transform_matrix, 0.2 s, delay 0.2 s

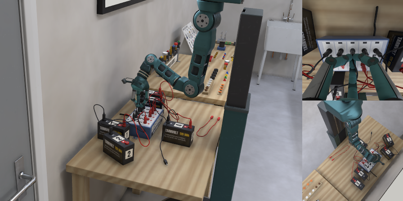R 384 -3 129, 0 0 -100, -51 -86 0, 3, tips 0 -10 152, 8 5 153, -8 5 153. Base. Camera -135 1632 888, 25 -89 -39, -95 -29 6
matrix: 0.862 -0.507 -0.003 0.384 -0.507 -0.862 -0.002 -0.003 -0.001 0.003 -1.000 0.129; gripper: 0.003; thumb: 0.000 -0.010 0.152; index: 0.008 0.005 0.153; middle: -0.008 0.005 0.153
base: 0.000 0.000 0.000

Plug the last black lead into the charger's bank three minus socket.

matrix: 0.862 -0.507 -0.003 0.385 -0.507 -0.862 -0.002 -0.003 -0.002 0.003 -1.000 0.120; gripper: 0.000; thumb: 0.000 -0.002 0.152; index: 0.006 0.004 0.152; middle: -0.006 0.004 0.152
